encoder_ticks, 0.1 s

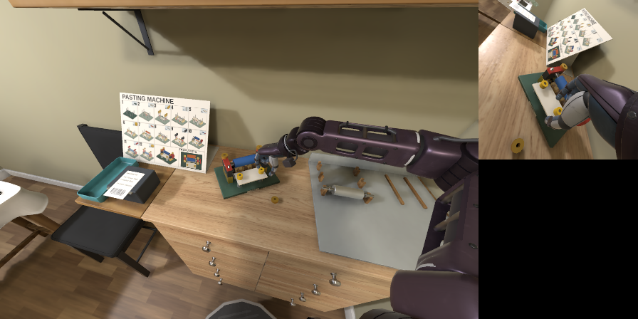R joints 104 62 -107 115 86 -47 17, 483 -158 137, -1 4 -100, 77 64 1, 23, tips 13 14 105, 13 64 106, 5 37 62, -8 34 55, -18 32 50. Torso joints 697. Base. Camera 133 -16 523, 72 -12 -68, -16 -99 0
3232,2752,836,3360,3028,1519,2237,23,13,14,105,13,64,106,5,37,62,-8,34,55,-18,32,50,697,0,0,2048

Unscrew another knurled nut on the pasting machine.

3240,2651,818,3327,2902,1503,2470,23,12,15,105,13,64,106,5,36,62,-8,34,55,-18,32,50,697,0,0,2048
